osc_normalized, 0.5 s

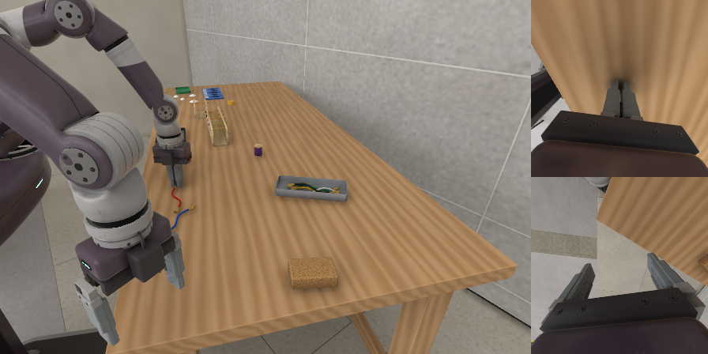R 441 -310 128, 0 0 -100, 71 70 0, 94. L 429 221 13, -1 -1 -100, 96 -26 -1, 8. Camera 555 -620 480, 14 86 -49, 99 -17 -1

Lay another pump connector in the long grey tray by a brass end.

[0.000, 0.000, 0.000, 0.000, 0.000, 0.000, -1.00, -0.008, -0.062, 0.443, 0.007, -0.037, 0.081, 0.86]
